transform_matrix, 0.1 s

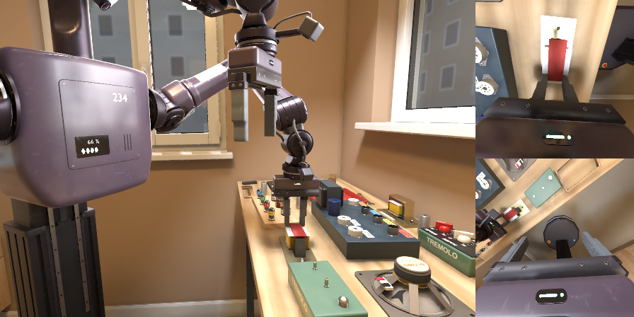R 440 58 316, 0 0 -100, 0 -100 0, 110. L 438 305 68, -1 0 -100, -90 -44 1, 29. Base. Camera 612 -340 338, -46 87 -15, 89 46 -2
right matrix: 1.000 0.000 -0.002 0.440 0.000 -1.000 -0.002 0.058 -0.002 0.002 -1.000 0.316; gripper: 0.110
left matrix: 0.442 -0.897 -0.008 0.438 -0.897 -0.442 -0.003 0.305 0.000 0.008 -1.000 0.068; gripper: 0.029
base: 0.000 0.000 0.000

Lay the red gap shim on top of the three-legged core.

right matrix: 1.000 0.000 -0.002 0.440 0.000 -1.000 -0.001 0.058 -0.002 0.001 -1.000 0.316
left matrix: 0.435 -0.900 -0.015 0.439 -0.900 -0.435 -0.005 0.305 -0.002 0.016 -1.000 0.064; gripper: 0.026
